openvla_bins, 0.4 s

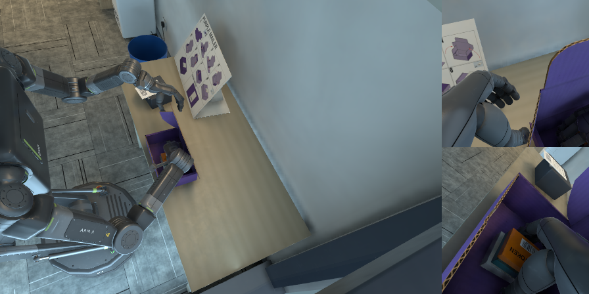R -216 54 1180, -11 45 88, -37 -84 39, 96, tips 15 -12 123, 21 105 125, 4 104 125, -13 106 122, -28 104 102. L -201 -151 1122, 16 80 57, -93 33 -19, 46, tips 14 -18 124, 21 -79 125, 4 -79 126, -12 -80 122, -27 -82 109. Base. Camera 1862, 14 -50 -86

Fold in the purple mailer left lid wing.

128 128 128 128 128 128 255 128 129 128 128 128 128 128 129 128 128 128 128 128 128 128 141 151 112 76 125 124 134 129 128 128 128 129 128 128 129 128 128 129 128 128 129 128 128 128 128
